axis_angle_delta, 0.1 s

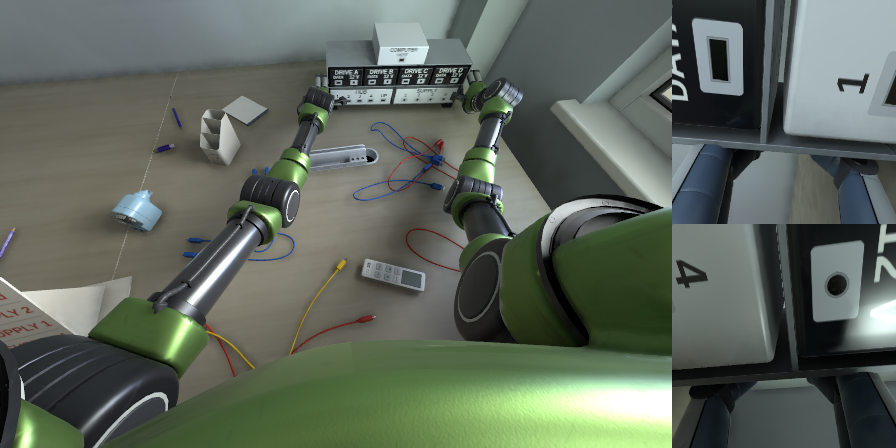R 829 -641 828, 99 -15 -3, 2 -2 100, 3, tips 0 -10 145, 12 11 148, -12 9 147. L 918 -143 825, 98 -20 0, 0 -1 -100, 2, tips 0 10 145, 12 -7 146, -12 -10 147. Base. Head -12 62. Camera 105 -20 1305, 45 -9 -89, -21 -98 0

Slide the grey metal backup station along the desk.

right position: 0.6 1.9 1.3; rotation: -0.82 -0.50 0.29 2.2; gripper: 1.9; thumb: 0.0 -0.1 0.0; index: 0.0 3.2 0.4; middle: 0.0 0.0 0.0
left position: -1.0 -1.8 1.2; rotation: 0.89 -0.45 0.05 1.5; gripper: 0.8; thumb: 0.0 0.1 0.0; index: 0.0 -1.3 0.2; middle: 0.0 0.0 0.0
base: -0.1 0.1 0.0
head: -0.1 0.0
